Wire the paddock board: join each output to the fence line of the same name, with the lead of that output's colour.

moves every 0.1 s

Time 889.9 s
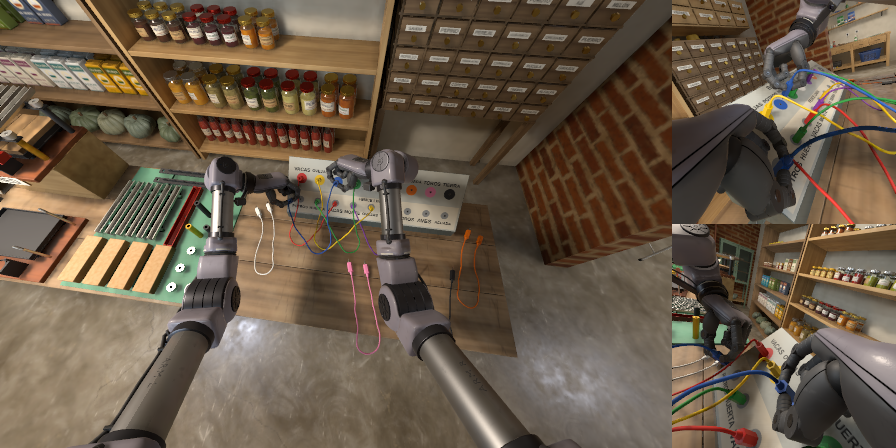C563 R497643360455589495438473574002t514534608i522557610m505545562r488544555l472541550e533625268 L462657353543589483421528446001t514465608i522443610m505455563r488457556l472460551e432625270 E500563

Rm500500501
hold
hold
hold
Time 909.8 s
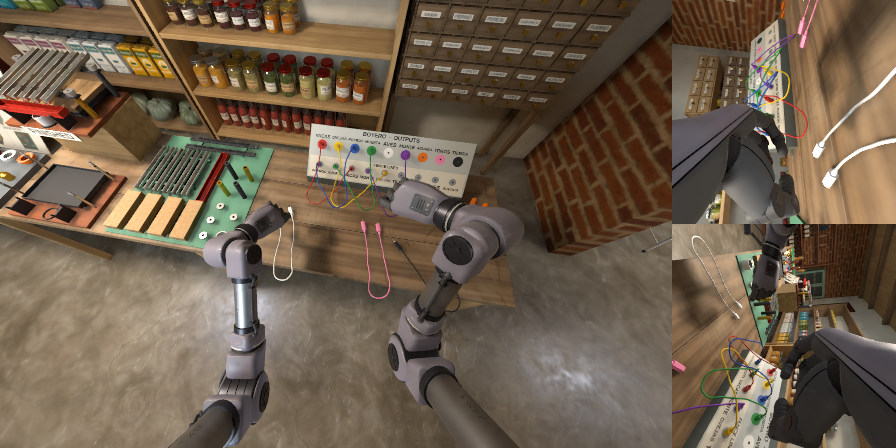C563 R537615329506567574403486520012t515528608i523566609m505544574r489540566l473537560e540645243 L447661342479567571409513460012t515472608i523434610m505456575r489460566l473463560e447652225 E500563

L495539526501490500500
L496532519501493500500
L496525514500496500500
L497520510
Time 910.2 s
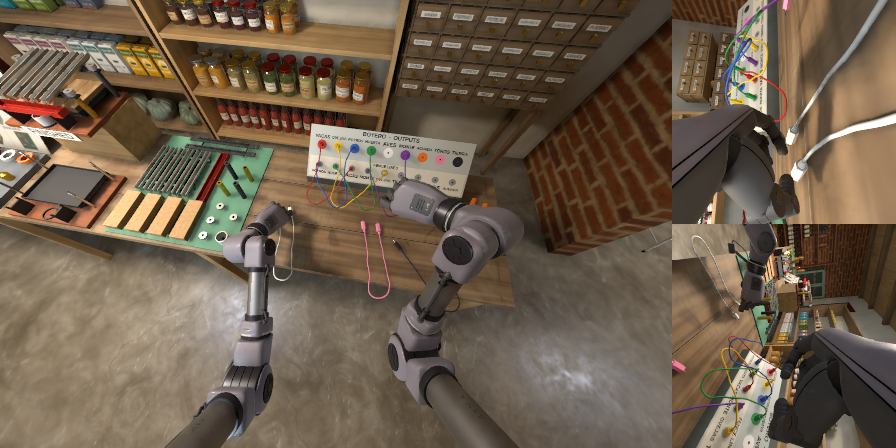C563 R537615329506567574403486520012t515528608i523566609m505544574r489540566l473537560e540645243 L445675351472567569414514451012t515472608i523434610m505456575r489460566l473463560e448651229 E500563

L497515507
L498508504
L499503501
hold
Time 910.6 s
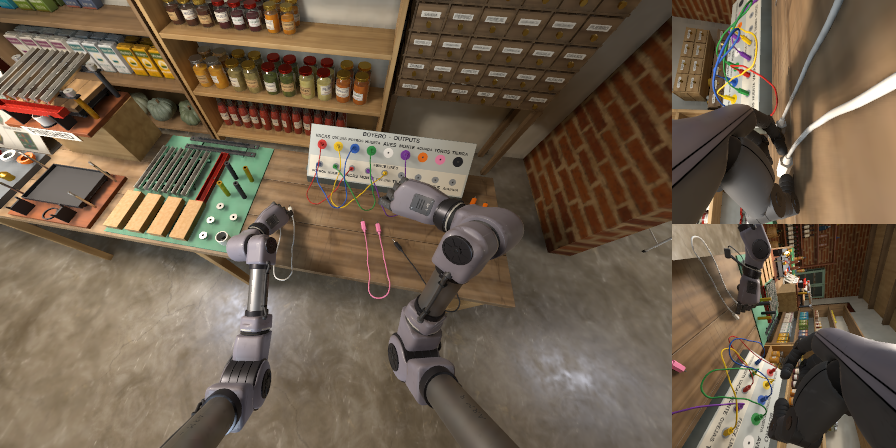C563 R537615329505567574403486520012t515528608i523566609m505544574r489540566l473537560e540645243 L444679353471567569414514451012t515472608i523434610m505456575r489460566l473463560e447651230 E500563

hold
Lt500495500i500503500
L500501500500501501500t500494500i499505500
hold
Li499505500
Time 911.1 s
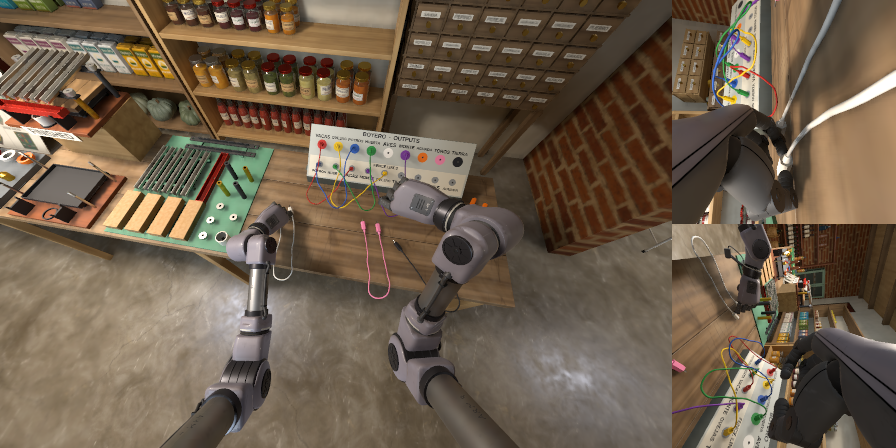C563 R537615329505567574403486520012t515528608i523566609m505544574r489540566l473537560e540645243 L444679353472567569414513451005t515467608i522438609m505456575r489460566l473463560e447651230 E500563

L500501499i499505500
Lt500503500i500501500
Lt501495496i500506496m500500498r500500499l500500499
L499500499t502487493i499512492m500500497r500500497l500500497
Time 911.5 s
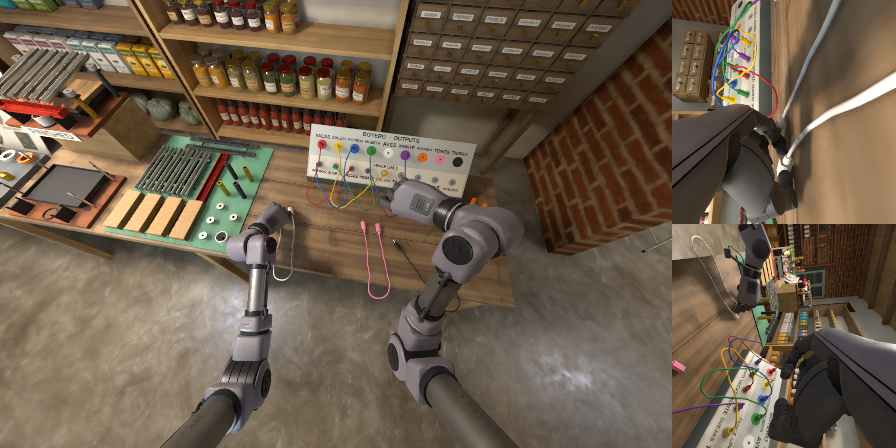C563 R537615329505567574403486520012t515528608i523566609m505544574r489540566l473537560e540645243 L444679353471567569414513451003t515467607i522441608m505456573r489460565l473463559e447651230 E500563

L500493496t503481490i499516489m500500497
L500485492500501499500t502487494i499512493m500500497r500500497l500500497
L493480487500505497500t502490496i499509496m500500497r500500497l500500498
L482480484499508495500t503493498i499507498m500500497l500500498
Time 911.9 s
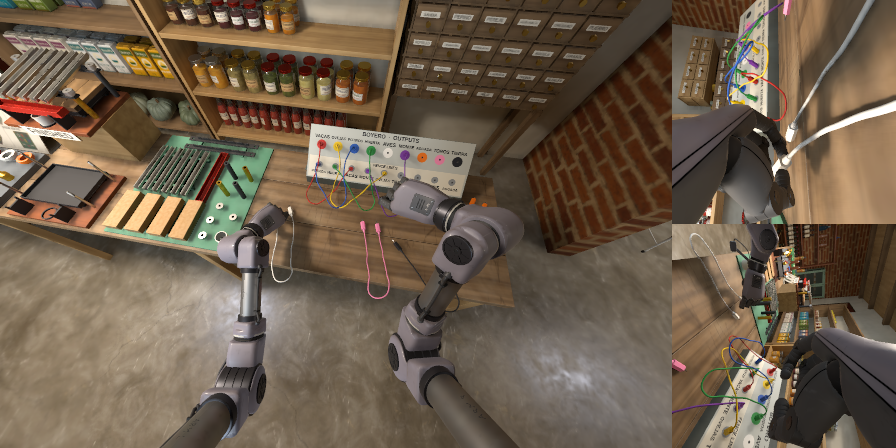C563 R537615329505567574403486520012t515528608i523566609m505544574r489540566l473537560e540645243 L442672349477568570412516455001t514465607i522442608m505456569r489460561l473463556e444652228 E500563

L472482481498512493500t503491497i499509496m500500497r500500497l500500498
L467483480498515491500t504489495i499511494m500500497l500499498
L465484480498515491500t504487493i499513492m500500497r500499497l500499498
L467485482498514491500t504485492i499514491m500500497l500499498
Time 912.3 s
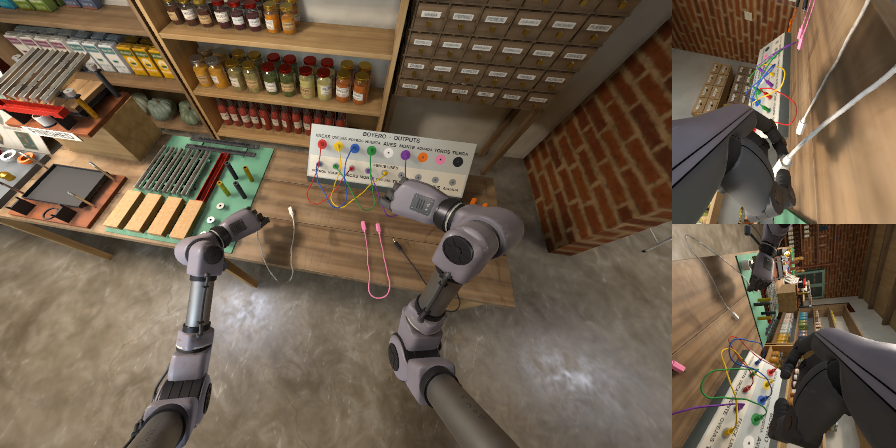C563 R537615329505567574403486519012t515528608i523566609m505544574r489540566l473537560e540645243 L429666340498571570407525473001t514466608i522443609m505456566r488459558l473462553e416649223 E500563

L476488486498511493500t504483491i499516490m500500497r500499498l500499498
L484492491498508495500t504482490i499517489m500499498r500499499
L492497496t505482491i499517490m500499498r500499499l500499499
L497499499t504487494i499513493r500499499l500499499
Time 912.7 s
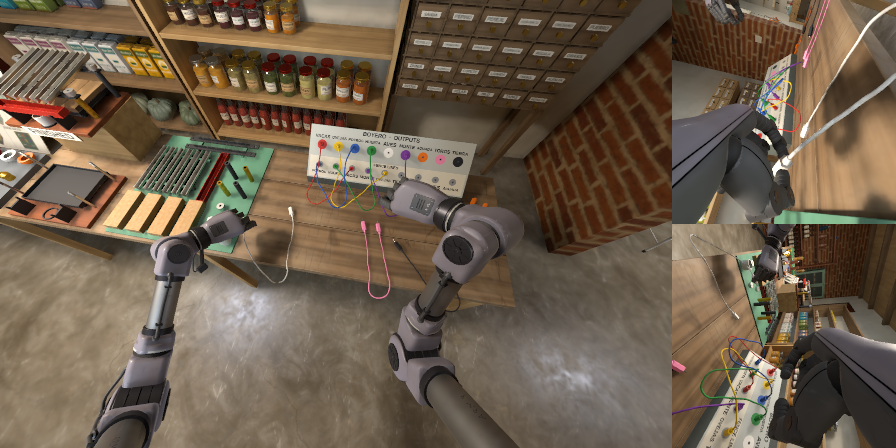C563 R537615329505567574403486519012t515528608i523566609m505544574r489540566l473537560e540645243 L424663337509572568407530481001t514465608i522443609m505455563r488458556l472460551e398641221 E500563

Lt504491497i500509496r500499499
Lr500499499
hold
Li499509495
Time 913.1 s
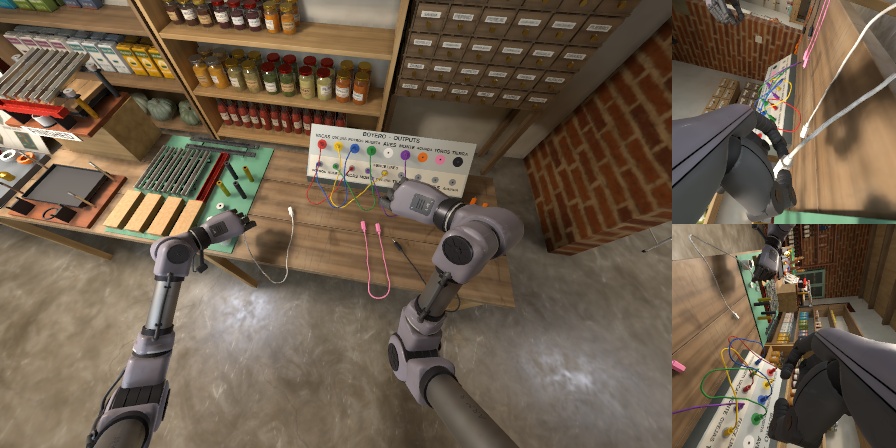C563 R537615329505567574403486520012t515528608i523566609m505544574r489540566l473537560e540645243 L424663337509572568407530481002t515466608i522443610m505455562r488457555l472460551e398641221 E500563

L500498500
L500490500
L500483500
L500487500
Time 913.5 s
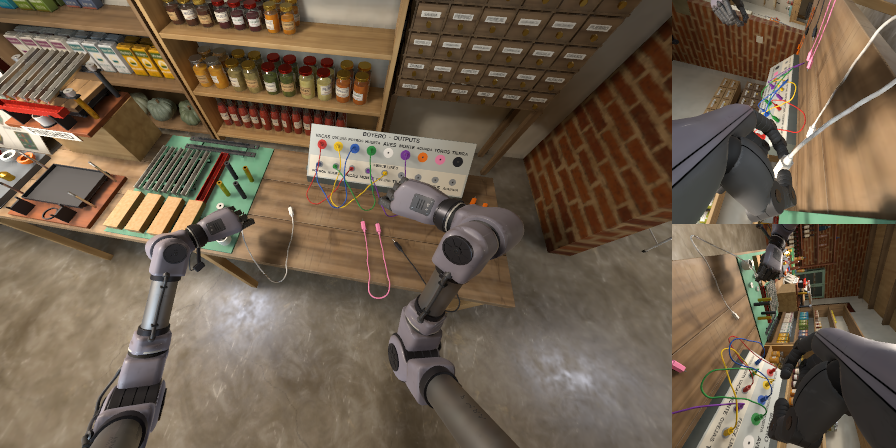C563 R537615329505567574403486520012t515528608i523566609m505544574r489540566l473537560e540645243 L424658337509572569406530481002t515466609i522443610m505455562r488457555l472460551e397640222 E500563

hold
hold
hold
hold
L501500502
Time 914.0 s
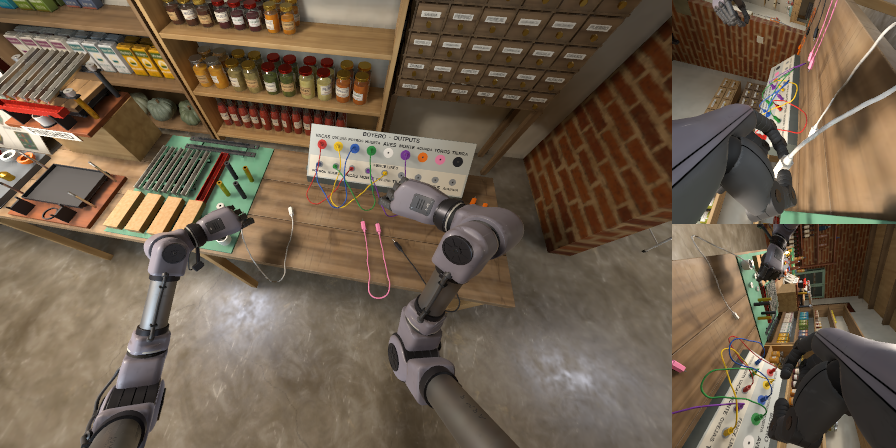C563 R537615329505567574403486520012t515528608i523566609m505544574r489540566l473537560e540645243 L424658337509572568407530481002t515466609i522443610m505455562r488457555l472460551e396640222 E500563

L504500504 B498502502
L508500506500501500500 B497504504
L509500506 B495506505
L512500509500501500500 B494507506
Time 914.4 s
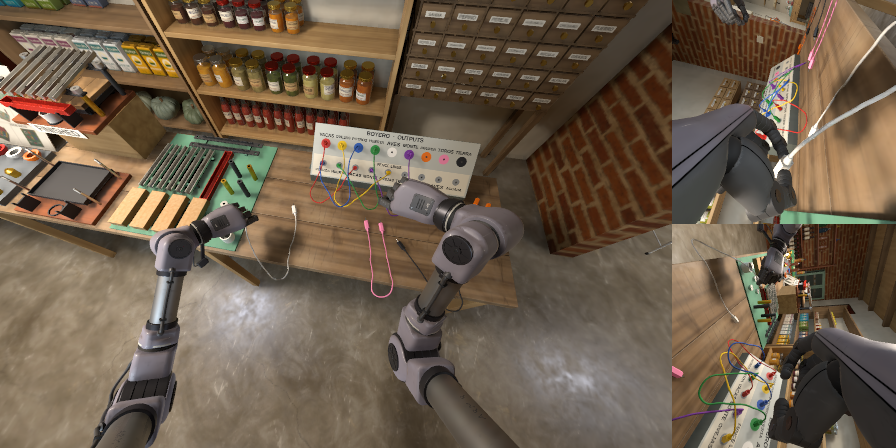C563 R537615329506567574403486520012t515528608i523566609m505544574r489540566l473537560e540645243 L427658340510572568406530482002t515466609i522443610m505455562r488457555l472460551e401642225 E500563

L515500511500502500500 B492508507
L518500513 B491509508
L518500513500502500500 B490510508
L520500513 B490510509
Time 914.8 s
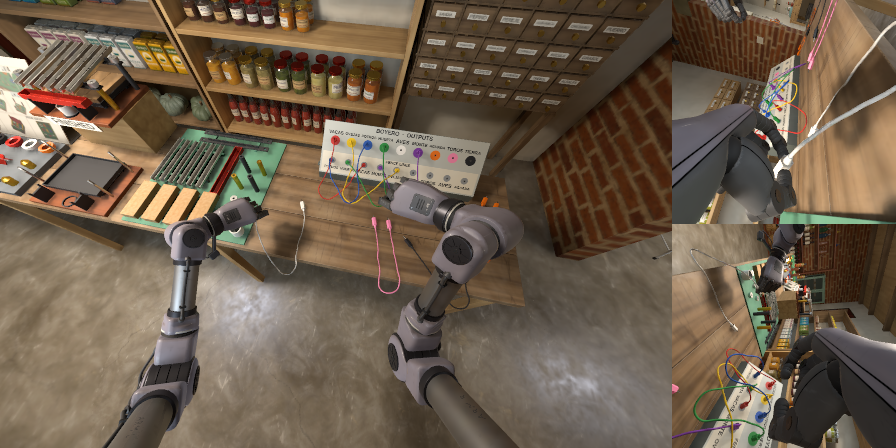C563 R537615329506567574403487520012t515528608i523566609m505544574r489540566l473537560e541645244 L435658345512572568406530485002t515466609i522443610m505455562r488457555l472460551e410644232 E500563

L521499515500502500500 B490511510
L522500515500502500500 B489512510
L522499516500502500500 B489512510
L521500514500502500500 B489511510
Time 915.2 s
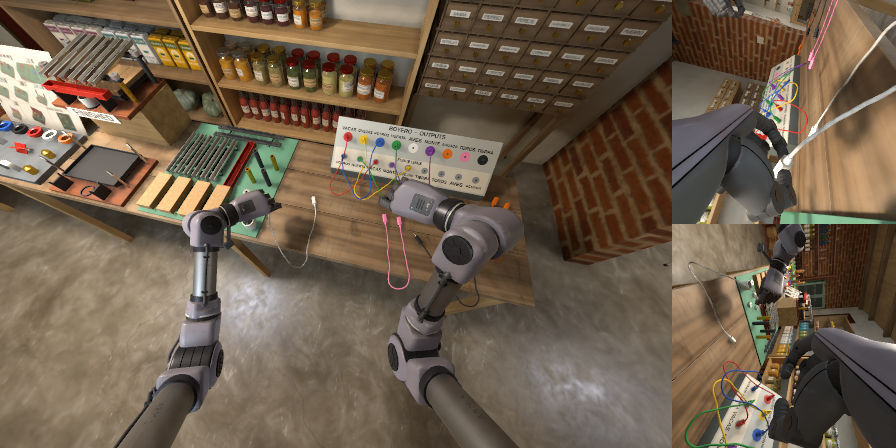C563 R537615329506567574403486520012t515528608i523566609m505544574r489540566l473537560e541645244 L445658352514572568405530487002t515466609i522443610m505455562r488457555l472460551e421645240 E500563

L521500513 B490511510
L522499513500501500500 B490510509
L518499512500502500500 B491509508
L516500511 B492509508
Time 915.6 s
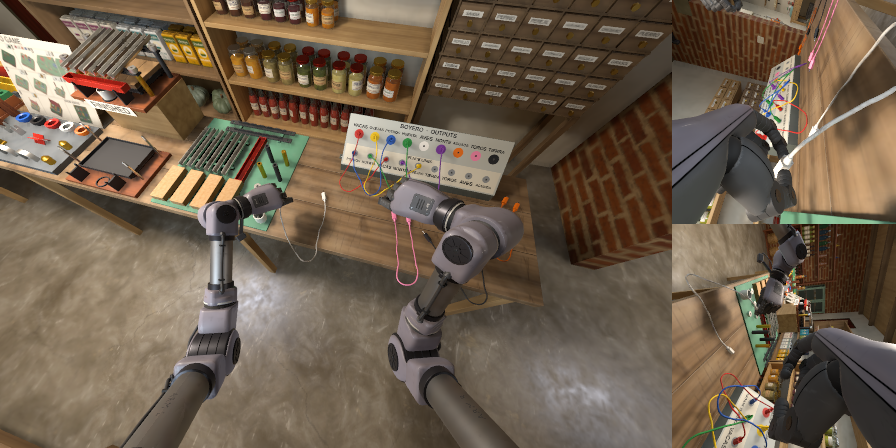C563 R537615329506567574403487520012t515528608i523566609m505544574r489540566l473537560e540645243 L453658357516572567405530490002t515466609i522443610m505455562r488457555l472460551e430644246 E500563

L515500509500501500500 B493508507
L512500507500501500500 B494506505
L509500505 B495505504
L508500504 B497503503
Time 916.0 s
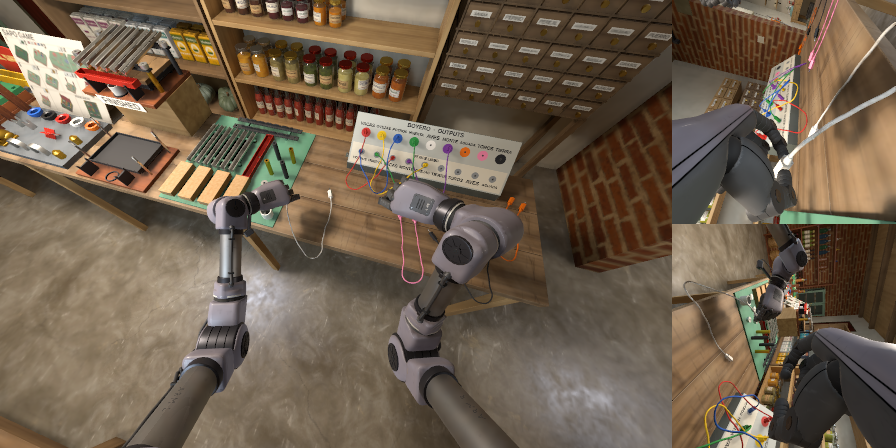C563 R537615329506567574403487520012t515528608i523566609m505544574r489540566l473537560e540645243 L458658360517572567405531491002t515466609i522443610m505455562r488457555l472460551e435643249 E500563

B498502502
L501500501
hold
hold
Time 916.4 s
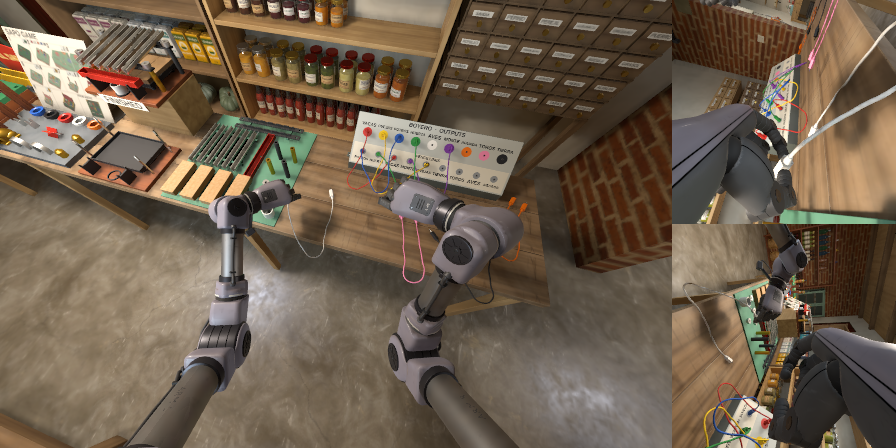C563 R537615329506567574403486520012t515528608i523566609m505544574r489540566l473537560e540645243 L459658360517572567405530491002t515466609i522443610m505455562r488457555l472460551e435643249 E500563

hold
hold
L500500500
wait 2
R497506504500499500500
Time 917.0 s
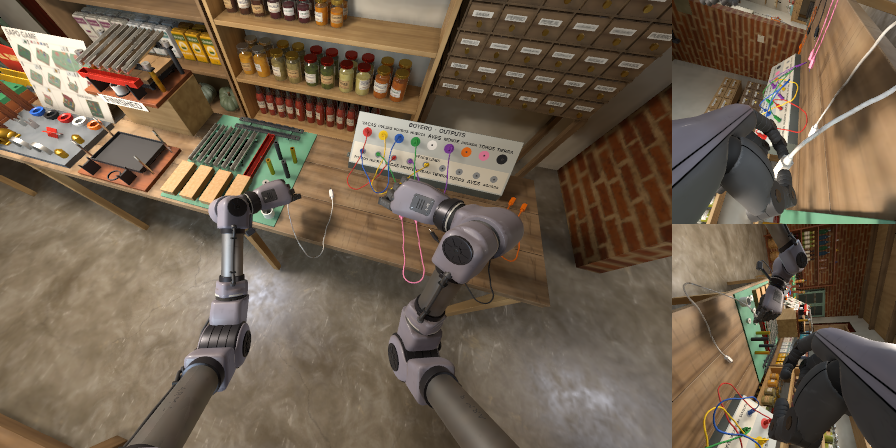C563 R537616329505567574403486519012t515528608i523566609m505544574r489540566l473537560e540645243 L459658360517572567405530491002t515466609i522443610m505455562r488457555l472460551e435643249 E500563

R493515508500498500500
R487525513500496500500
R482534519500494500500
R480539522500493501500
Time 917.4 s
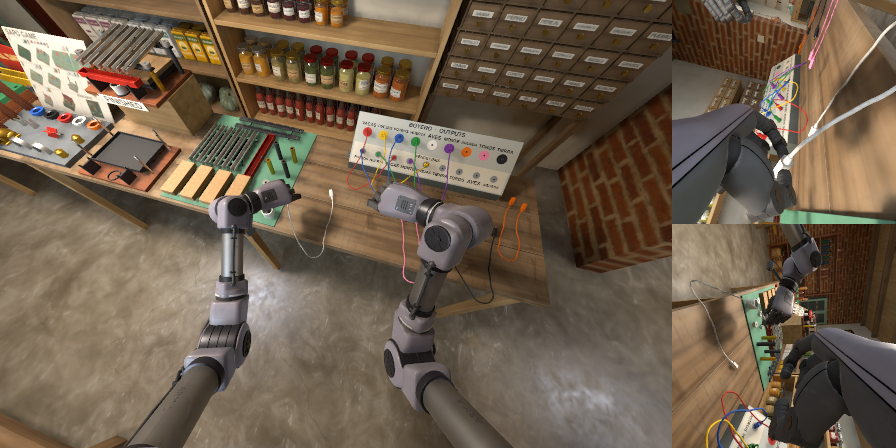C563 R531628336500567574402486513012t515528608i523566609m505544574r489540566l473537560e537646240 L459658360517572567405530491002t515466609i522443610m505455562r488457555l472460551e435643249 E500563

R480541523500493501500
R480543523500492501500
R479542522500493501500
R479542523501494500500
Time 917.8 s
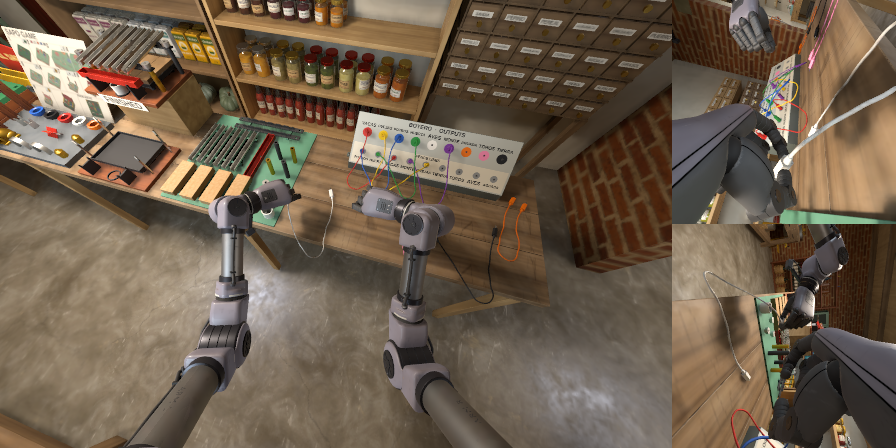C563 R521646346491568573401485502012t515528608i523566609m505544574r489540566l473537560e537646240 L459658360517572567405530491002t515466609i522443610m505455562r488457555l472460551e435643249 E500563

R478541523501494499500
R477540525501495499500
R475537526501496499500
R472531528
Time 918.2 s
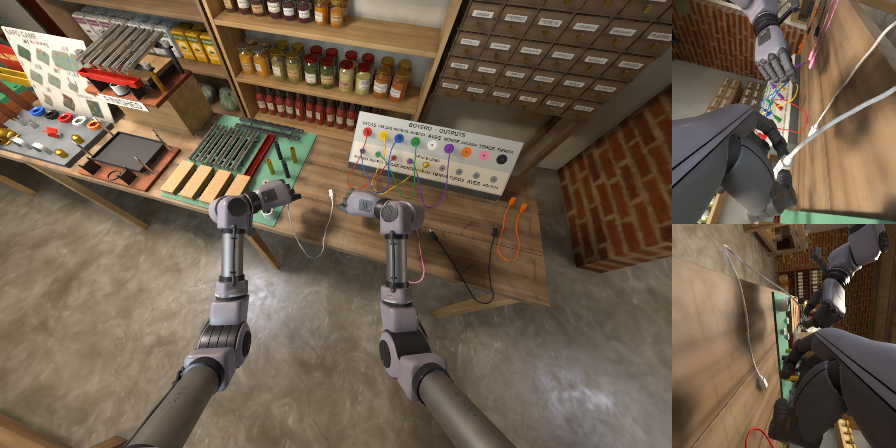C563 R511663357487567573401487495012t515528608i523566609m505544574r489540566l473537560e535643245 L459658360517572567405530491002t515466609i522443610m505455562r488457555l472460551e435643249 E500563

R468525531500498500500
R465519533
R465516533
R473516527
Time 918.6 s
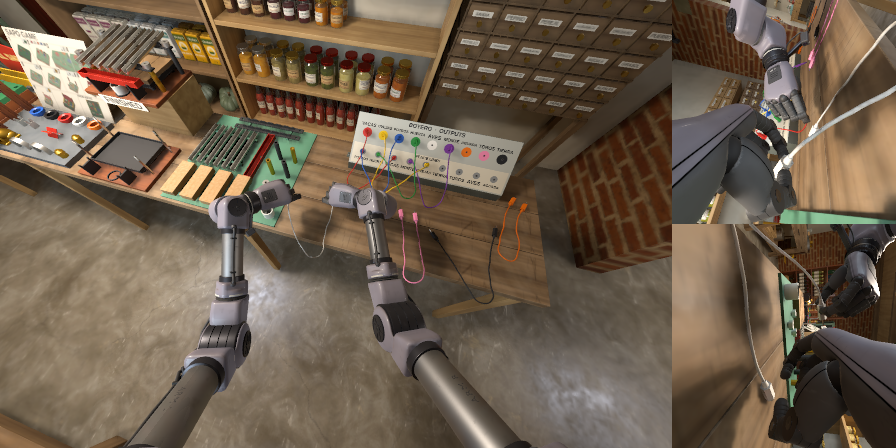C563 R497672371486567573401486494012t515528608i523566609m505544574r489540566l473537560e531633258 L459658360517572567405530491002t515466609i522443610m505455562r488457555l472460551e435643249 E500563

R483517519
R493517513
R498515509
R500509506
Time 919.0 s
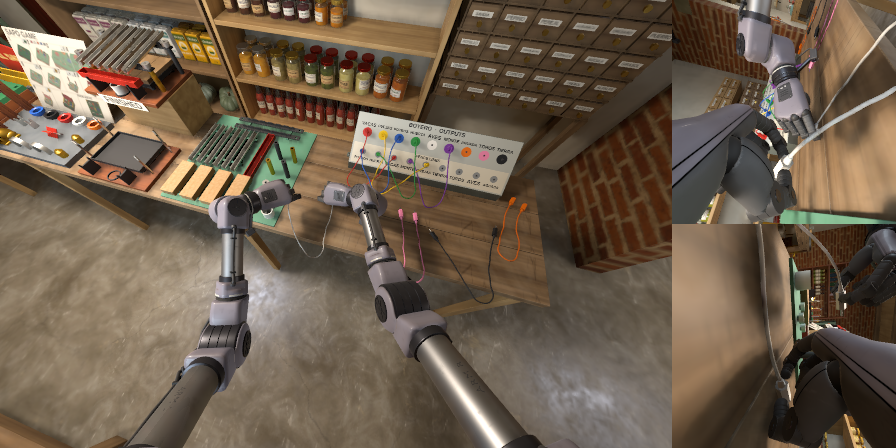C563 R493679376486567573401486494012t515528608i523565609m505544574r489540566l473537560e531625267 L459658360517572567405530491002t515466609i522443610m505455562r488457555l472460551e435643249 E500563

hold
hold
R500502499
Rt500502500i500499501
Rt500506500i499496501
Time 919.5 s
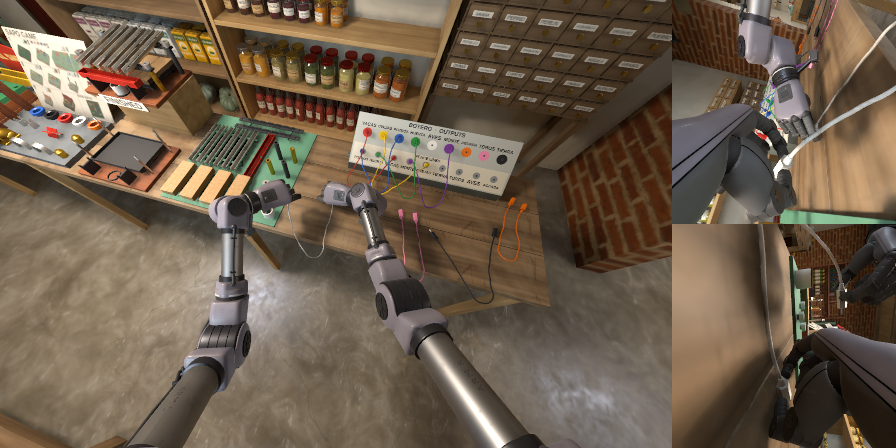C563 R493679376486567573401486494011t515529608i523565609m505544574r489540566l473537560e532624268 L459658360517572567405530491002t515466609i522443610m505455562r488457555l472460551e435643249 E500563

R499501499
Ri499496500
Ri499495500
hold
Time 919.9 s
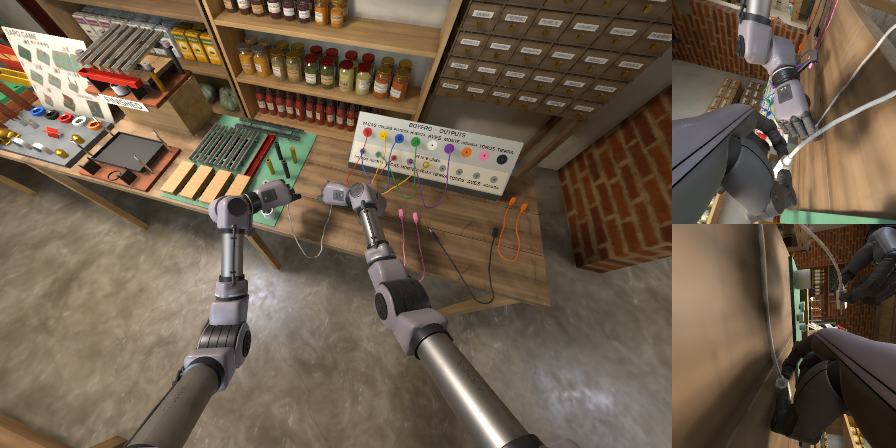C563 R493678376486567573401486494004t515533609i522560609m505544574r489540566l473537560e532624268 L459658360517572567405530491002t515466609i522443610m505455562r488457555l472460551e435643249 E500563

Rt501501499i500497499
Rt502509495i499491495m500500497r500501498l500500498
Rt503517491i499485490r500500497
Rt503517490i499484490m500500497r500500497l500500497
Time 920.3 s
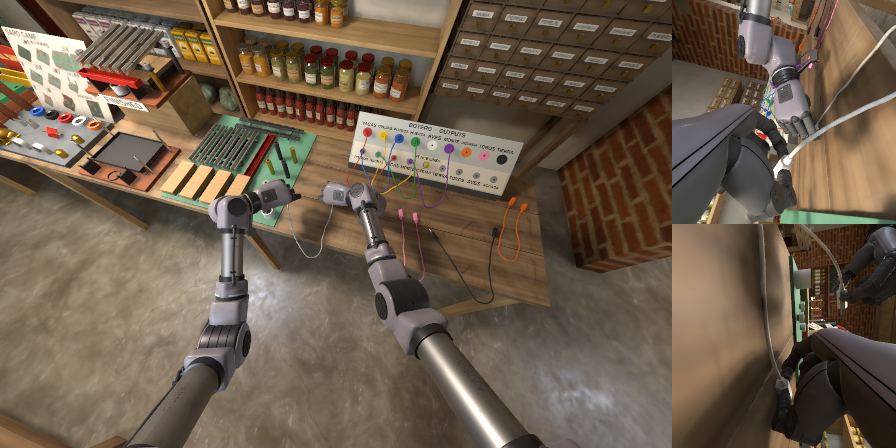C563 R493679376486567573401486494002t514534607i522559608m505544571r489540564l473537558e532624268 L459658360517572567405530491002t515466609i522443610m505455562r488457555l472460551e435643249 E500563

Rt504519490i499483490m500500497r500500497
Ri499483490m500500497r500500497l500500498
Rm500500497r500500497l500500498
Rm500500497r500500497l500500498
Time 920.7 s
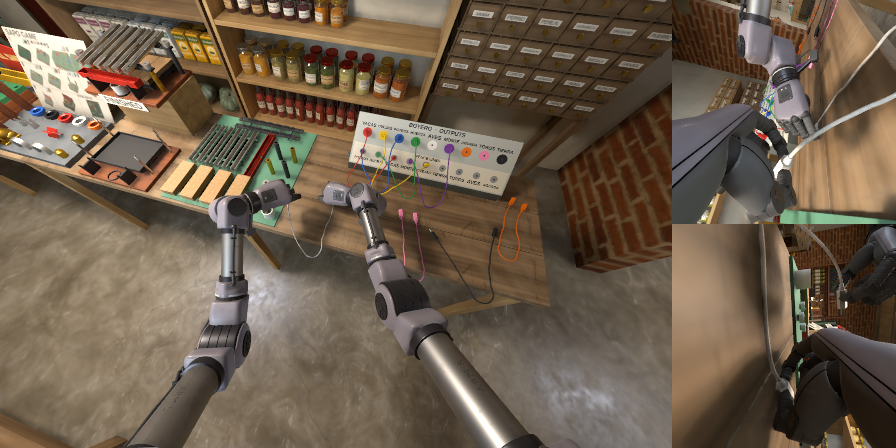C563 R493679376486567573401486494002t514535607i522559608m505544568r489540560l473538555e532624268 L459658360517572567405530491002t515466609i522443610m505455562r488457555l472460551e435643249 E500563

hold
Rm500500497r500501497l500501498
R501500499
R502493495m500500497l500501498
R504485491m500501498r500501499l500501498
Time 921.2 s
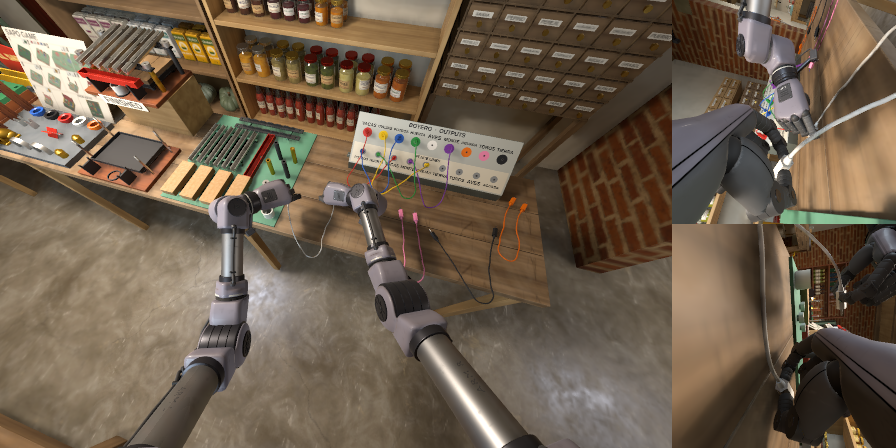C563 R494678375486567573401487494002t513535608i522558609m505544564r488541557l473538553e531625267 L459658360517572567405530491002t515466609i522443610m505455562r488457555l472460551e435643249 E500563

R511481485t505514492i499486492m500501498
R520482479t505515492r500502499l500501499
R529484474t506517491i499485491l500501499
R533485473499500501500t506518490i499483490 L501500499
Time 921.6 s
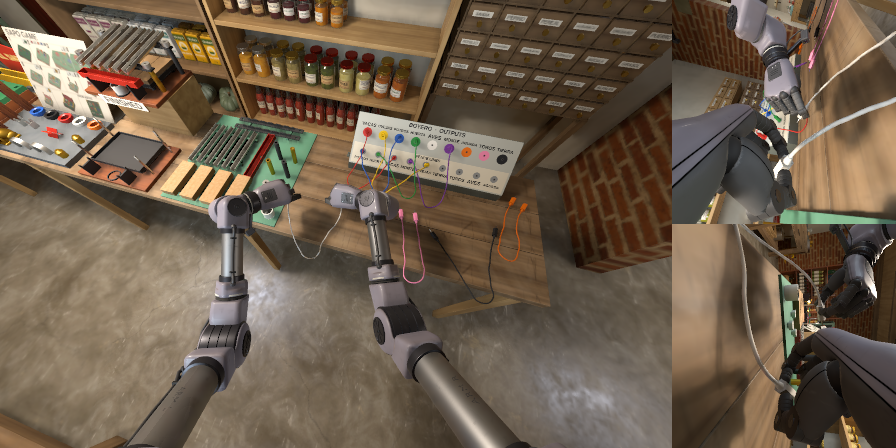C563 R501670367486567573401486494002t513535608i522558609m505545562r488543555l472540551e532635255 L459658360517572567405530491002t515466609i522443610m505455562r488457555l472460551e435643250 E500563

R534483474495502503500i499483489 L505497499497499499500
R534480476491504505500 L510492498494499498500
R531477481488505506500t506519489 L515488497492499496500
R527476484485506508500 L518486495490498495500
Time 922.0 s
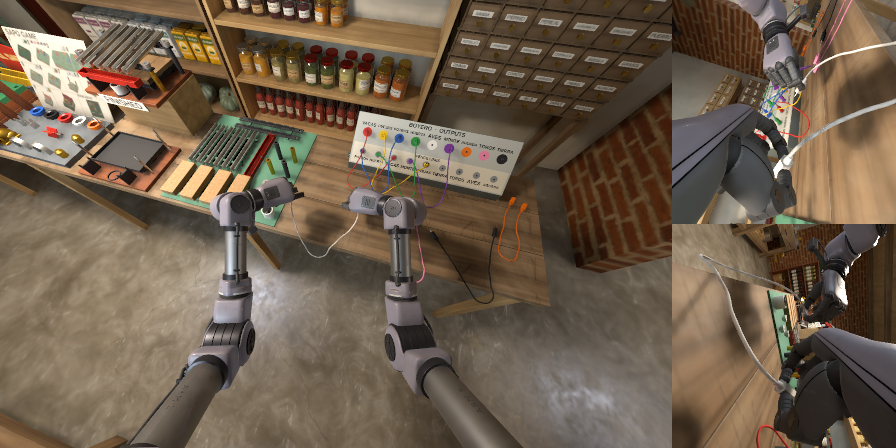C563 R515662356485574565402480501002t513535608i522558609m505545562r488543555l472540550e539642248 L463655359518577561406533487002t515466609i522443610m505455562r488457555l472460551e438642251 E500563

R524477487484507508500 L522483494487498494500
R523477487484507508500 L526480494485498494500
R523477488485507508500 L528479494484498493500
R523478488485507509500 L528479493484497493500
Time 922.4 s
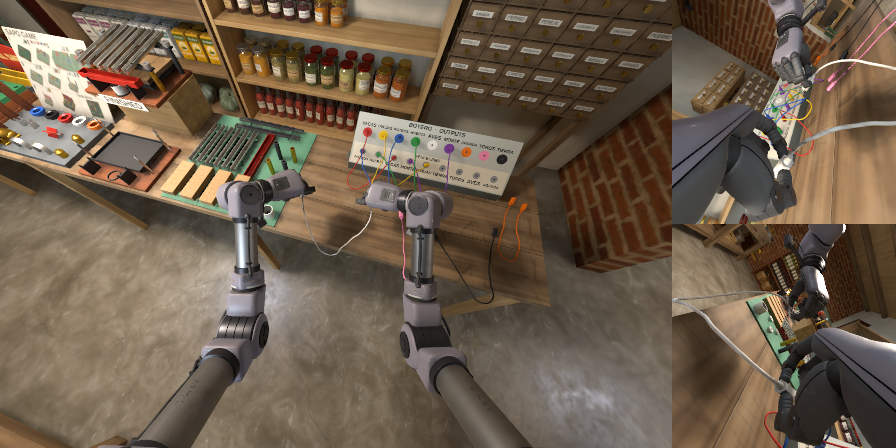C563 R525652349482585549406470517001t513535608i522558609m505545562r488543555l472540550e548643249 L473647355524586545410537477002t515466609i522443610m505455562r488457555l472460551e447639255 E500563

R522479488485507509500 L527480493484497493500
R523479487484507508500t507517491i499485490 L528480493484498493500
R523478487484507508500t506512493i499489493 L528480493483498493500
R523478488485506508500t506510495i499491495 L527480494483498493500
